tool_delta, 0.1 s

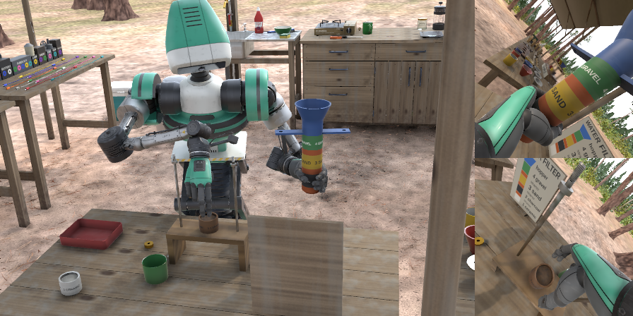R -132 737 1470, 0 100 2, -1 2 -100, 84, tips 15 -3 124, 24 96 125, 6 97 125, -10 40 66, -22 39 59. L 177 659 1438, -8 0 -100, -100 -1 8, 15, tips 15 -26 122, 21 -61 123, 4 -51 124, -12 -55 120, -27 -71 108. Base. Camera 921, -2 37 93, 100 6 0

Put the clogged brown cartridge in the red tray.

R499507500499501500500t500499500i500500500m500500500r500500499l500500499 L502495501501499500485t500475493i500508498m500502499r501506498l501502500 B500500500
